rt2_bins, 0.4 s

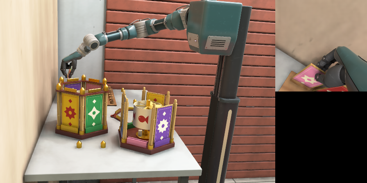R 676 -308 152, 9 0 -100, 100 1 9, 2, tips 15 38 125, 24 54 126, 7 55 125, -10 40 66, -21 39 59. Base. Camera 547 1199 514, -16 -95 -28, -99 15 7

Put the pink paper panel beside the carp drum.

0 128 128 132 128 128 128 255 130 137 124 127 125 126 127 126 126 128 128 126 128 128 126 128 128 128
